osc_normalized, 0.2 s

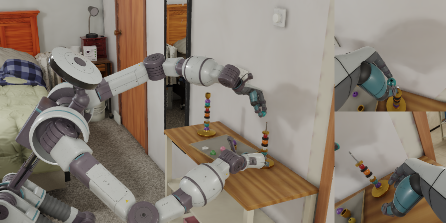R 940 -106 900, 14 85 -50, 99 -16 -1, 59, tips 22 19 153, 30 98 155, 6 98 154. L 1019 25 1090, 37 -32 -87, -65 -76 1, 12, tips 22 -35 153, 23 -79 155, 9 -56 79. Base. Camera 370 -1829 1787, 10 93 -34, 99 -10 0

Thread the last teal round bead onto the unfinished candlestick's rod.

[0.000, 0.000, 0.000, 0.000, 0.000, 0.000, 0.01, 0.000, 0.000, 0.000, 0.000, 0.000, 0.000, 0.000, 0.000, 0.000, 0.066, -0.063, -0.068, -0.003, 0.001, -0.011, 1.00, 0.000, 0.000, 0.000, 0.000, 0.000, 0.000, 0.000, 0.000, 0.000, 0.000, 0.000, 0.000]
